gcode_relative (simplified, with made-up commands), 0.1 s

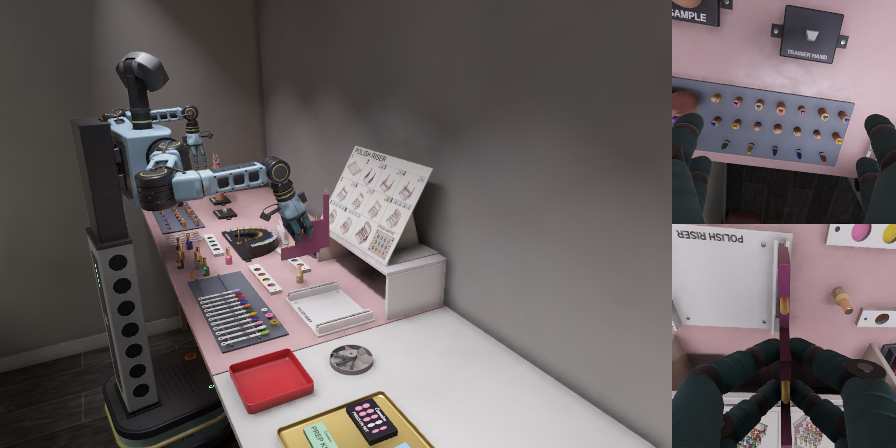R 326 -542 966, 34 -1 -94, 6 100 1, 0, tips 19 -7 129, 19 9 131, -19 9 130, -19 -7 131. L 355 421 1017, 0 0 -100, 0 -100 0, 112, tips 19 66 131, 19 -66 131, -19 -66 131, -19 66 131. Base. Camera -332 -1659 1458, 54 77 -33, 82 -58 -1

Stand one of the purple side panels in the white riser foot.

T1 G91 G1 X-6.2 Y-25.9 Z-10.1 A0.0 B-0.1 C-0.3 S0.0
